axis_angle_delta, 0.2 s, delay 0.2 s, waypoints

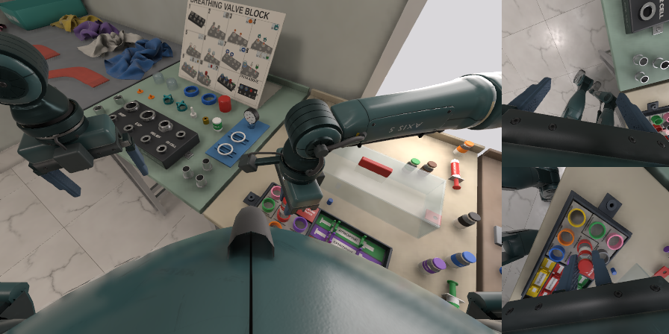R 309 -77 928, 1 1 -100, 98 18 1, 23. L 325 269 998, -1 1 -100, 41 -91 -1, 110. Base. Head 0 52. Camera 104 0 1316, 62 0 -79, 0 -100 0

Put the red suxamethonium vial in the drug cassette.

right position: -0.1 0.0 -0.5; gripper: 1.8
left position: 0.0 0.0 0.0; rotation: -0.46 -0.06 -0.89 0.7
base: 0.0 0.0 0.0
head: 0.0 -0.1
